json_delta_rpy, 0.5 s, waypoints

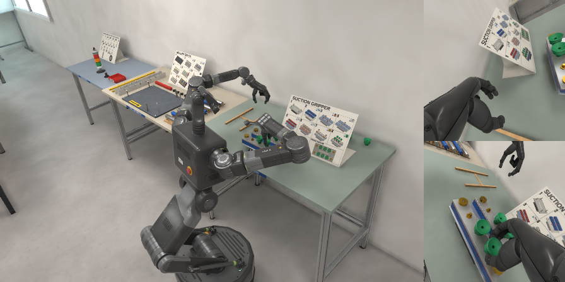R 423 -38 971, 0 0 -100, 76 64 0, 32, tips 15 21 125, 25 67 125, 5 69 126, -10 43 56, -22 42 51. L 621 260 1042, 0 -1 -100, -70 71 -1, 47, tips 15 -16 124, 24 -77 125, 6 -77 125, -10 -41 66, -22 -40 59. Base. Camera -577 -1288 2066, 39 74 -55, 85 -52 -11

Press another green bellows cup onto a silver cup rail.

{"right": {"position": {"x": 0.0, "y": 0.0, "z": 12.0}, "rotation": {"roll": -0.1, "pitch": -0.1, "yaw": -0.3}, "grip": 0.59, "thumb": {"thumb_x": -0.1, "thumb_y": -9.8, "thumb_z": -0.3}, "index": {"index_x": -1.0, "index_y": 14.9, "index_z": 0.0}, "middle": {"middle_x": 0.9, "middle_y": 13.4, "middle_z": -0.4}, "ring": {"ring_x": 0.4, "ring_y": -4.0, "ring_z": 6.1}, "little": {"little_x": 0.1, "little_y": -2.8, "little_z": 5.9}}, "left": {"position": {"x": 0.0, "y": 0.0, "z": -0.2}, "rotation": {"roll": -0.1, "pitch": 0.0, "yaw": 0.0}, "grip": 0.49, "thumb": {"thumb_x": 0.6, "thumb_y": -0.2, "thumb_z": 0.0}, "index": {"index_x": 0.0, "index_y": -0.1, "index_z": 0.0}, "middle": {"middle_x": 0.0, "middle_y": 0.0, "middle_z": -0.3}, "ring": {"ring_x": 0.0, "ring_y": 0.0, "ring_z": 0.1}, "little": {"little_x": 0.2, "little_y": 0.0, "little_z": 0.0}}, "base": {"forward": 0.1, "left": -0.2, "turn_left": 0.0}}
